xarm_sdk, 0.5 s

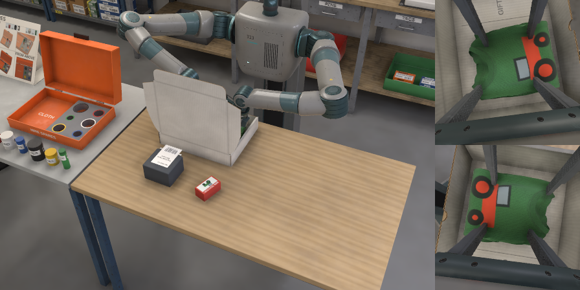R 471 -111 826, -3 26 -96, 100 1 -3, 100. L 490 11 826, -4 -26 -96, -100 1 3, 127. Base. Camera 1899 699 2183, -66 -35 -66, -45 89 -3
right.set_servo_cartesian([470.8, -111.2, 826.1, -178.2, -15.3, 90.1])
right.set_gripper_position(663)
left.set_servo_cartesian([489.8, 10.7, 826.4, 178.0, -15.3, -90.2])
left.set_gripper_position(844)
base.move(0.0, 0.0, 0.0)

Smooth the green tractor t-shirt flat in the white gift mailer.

right.set_servo_cartesian([478.1, -113.5, 822.3, -177.6, -14.9, 89.7])
right.set_gripper_position(747)
left.set_servo_cartesian([490.4, 11.2, 823.6, 177.5, -15.2, -90.0])
left.set_gripper_position(849)
base.move(0.1, -0.2, 0.0)
